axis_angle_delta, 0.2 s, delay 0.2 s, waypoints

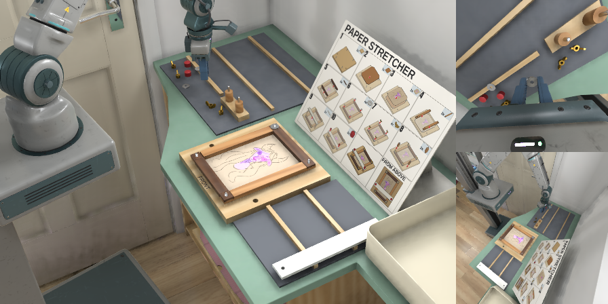R 552 92 74, 0 0 -100, -62 -79 0, 20. Base. Camera -226 -1227 1065, 41 65 -64, 81 -58 -7

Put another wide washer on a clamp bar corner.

position: 0.1 -10.8 2.0; rotation: -0.37 -0.25 -0.89 0.8; gripper: 1.7
base: 0.0 0.0 -0.1
